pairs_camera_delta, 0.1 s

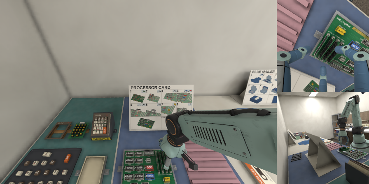R 142 298 478, 3 79 61, -100 5 -2, 63, tips 0 -40 147, 34 20 147, -34 20 147. Base. Camera 600, 0 -83 -56

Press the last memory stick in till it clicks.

position x=-10 y=-11 z=-7 rotation rx=+0.0 ry=+0.0 rz=+0.1 grip=+1 thumb thumb_x=+0 thumb_y=+0 thumb_z=+1 index index_x=+1 index_y=+0 index_z=+0 middle middle_x=-1 middle_y=+0 middle_z=+0 | base forward=+0 left=+0 turn_left=+0.0
